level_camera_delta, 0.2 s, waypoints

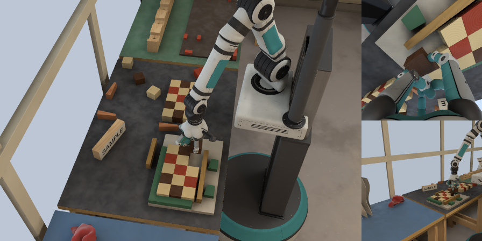R 46 1356 1049, 0 100 1, -99 -1 16, 39, tips 0 28 100, 31 -9 150, 16 22 109, -16 22 109, -31 -9 150. Base. Camera 1467, -1 76 66, 100 1 0

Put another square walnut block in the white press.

R501511480499500500499t500500500i492501498m500500500r500500500l508501498 B500500500
